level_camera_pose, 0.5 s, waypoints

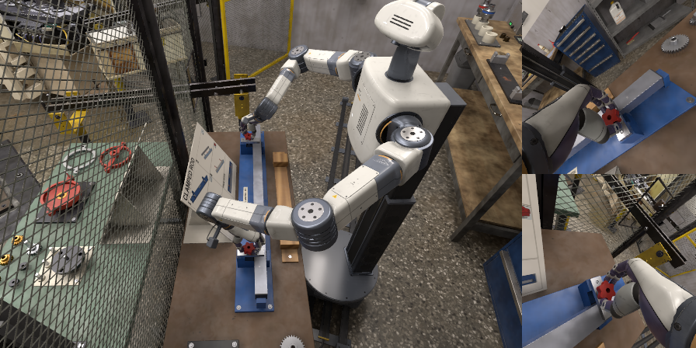R -52 877 1099, 0 100 0, -67 0 74, 32, tips 13 25 124, 24 71 125, 6 73 125, -9 40 62, -21 39 56. L -36 879 499, 1 100 1, -100 1 8, 27, tips 21 -25 124, 25 -67 125, 4 -68 125, -10 -43 55, -22 -42 50. Base. Camera 985, 0 72 69, 100 -1 0
R487719525500600500433500574032t500500500i500500500m500500500r500500500l500500500 L491720375501600501400501508027t500500500i500500500m500500500r500500500l500500500 B500500500

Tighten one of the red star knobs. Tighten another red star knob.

R487719525500600500478500598016t509541481i498479494m499478492r499501496l500501496 L491719375501600500400501509013t489459481i497517495m501520491l501500500
